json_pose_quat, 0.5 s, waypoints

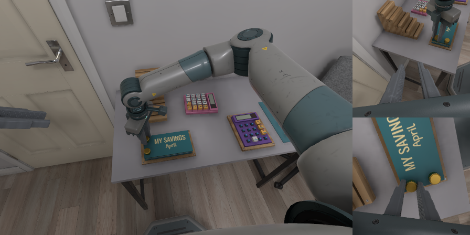R 500 49 49, 0 0 -100, -89 46 0, 25. L 501 333 244, 35 -61 -71, -87 -50 0, 30. Base. Head -10 53. Camera 128 -10 658, 60 -11 -80, -17 -98 0
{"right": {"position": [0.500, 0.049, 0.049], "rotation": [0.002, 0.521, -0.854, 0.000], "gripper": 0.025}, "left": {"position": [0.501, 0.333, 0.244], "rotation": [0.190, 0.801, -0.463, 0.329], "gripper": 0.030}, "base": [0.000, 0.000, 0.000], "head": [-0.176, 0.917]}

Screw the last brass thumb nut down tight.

{"right": {"position": [0.501, 0.049, 0.049], "rotation": [0.003, -0.056, -0.998, 0.001], "gripper": 0.000}, "left": {"position": [0.501, 0.333, 0.245]}}
